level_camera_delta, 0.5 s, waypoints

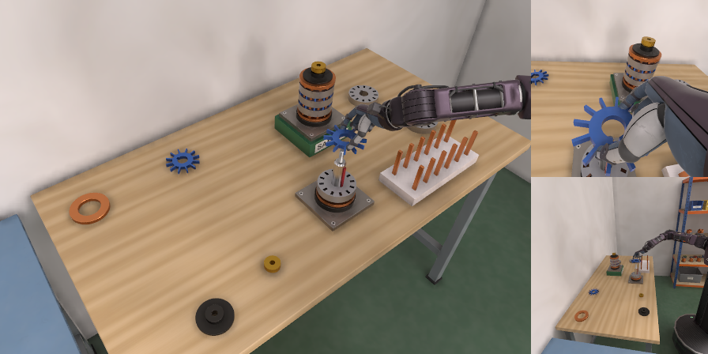R 186 665 773, -52 85 -7, -12 1 99, 36, tips 13 6 105, 13 71 105, 5 38 52, -9 35 47, -18 35 43. Base. Camera 891, 0 72 69, 100 0 0

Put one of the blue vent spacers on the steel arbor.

R499557501499500500486t502532494i504469493m500500501r500500500l501499501 B500500500
